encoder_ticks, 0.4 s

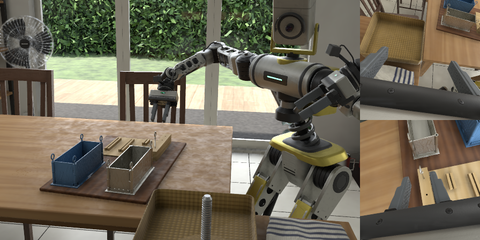R joints 73 104 -89 118 -54 38 -56, 378 -351 161, 51 55 -66, 73 -68 0, 35. L joints -13 68 63 123 -70 91 -12, 339 357 367, 63 -48 -62, -63 -77 -4, 110. Torso joints 358. Base. Camera 1099 1088 635, -47 -83 -29, -87 49 1
2879,3234,1037,3395,1438,2482,1406,35,1899,2825,2763,3451,1248,3079,1907,110,358,0,0,2048

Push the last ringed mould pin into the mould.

2876,3232,1025,3388,1446,2475,1387,35,1899,2825,2763,3451,1247,3079,1907,110,358,0,0,2048
